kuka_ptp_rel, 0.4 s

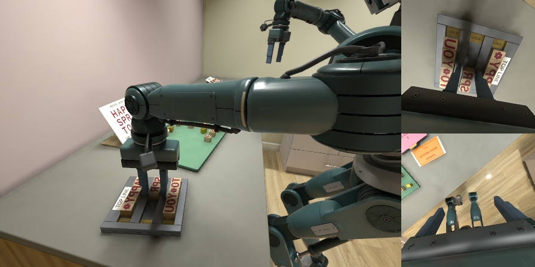R joints 127 37 -99 104 -58 96 -114, 394 -136 277, 0 0 -100, 0 -100 0, 110. L joints 82 93 -92 87 -90 80 123, 350 588 31, 0 1 -100, 79 62 1, 31. Torso joints 333. Base. Camera 60 784 338, 57 -70 -43, -77 -64 3

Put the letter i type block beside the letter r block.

L: PTP_REL {A1 0.43, A2 0.12, A3 0.66, A4 0.22, A5 -0.09, A6 1.08, A7 0.11}
L: GRIP(38.0)
